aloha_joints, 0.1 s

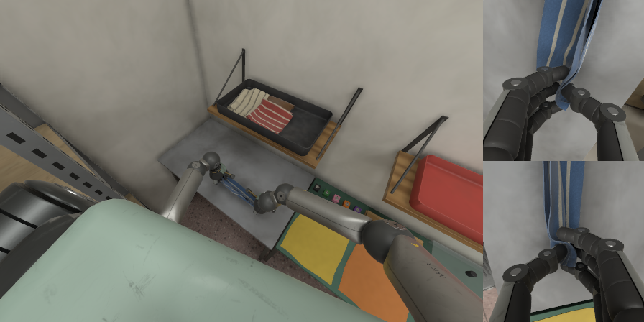R joints 47 8 -96 73 -42 -43 147, 456 73 74, 26 16 -95, 95 -23 22, 0, tips 0 -4 143, 23 2 144, 0 12 148, -23 2 144. L joints 4 8 9 79 -30 -71 16, 519 318 75, 19 0 -98, -98 9 -19, 0, tips 0 6 143, 23 -3 144, 0 -12 147, -23 -2 144. Torso joints 937. Base. Head 23 54. Camera 122 29 913, 53 22 -81, 39 -92 0
[0.076, 0.148, 0.149, 1.381, -0.519, -1.242, 0.272, 0.00, 0.000, 0.006, 0.143, 0.023, -0.003, 0.144, 0.000, -0.012, 0.147, -0.023, -0.002, 0.144, 0.828, 0.139, -1.674, 1.277, -0.726, -0.742, 2.560, 0.00, 0.000, -0.004, 0.143, 0.023, 0.002, 0.144, 0.000, 0.012, 0.148, -0.023, 0.002, 0.144, 0.937, 0.000, 0.000, 0.000, 0.397, 0.950]

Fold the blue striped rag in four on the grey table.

[0.064, 0.144, 0.171, 1.362, -0.535, -1.237, 0.265, 0.00, 0.000, -0.001, 0.139, 0.023, -0.002, 0.144, 0.000, -0.002, 0.144, -0.023, -0.002, 0.144, 0.806, 0.123, -1.679, 1.253, -0.722, -0.742, 2.556, 0.00, 0.000, 0.003, 0.139, 0.023, 0.002, 0.144, 0.000, 0.002, 0.144, -0.023, 0.001, 0.144, 0.937, 0.000, 0.000, 0.000, 0.395, 0.948]
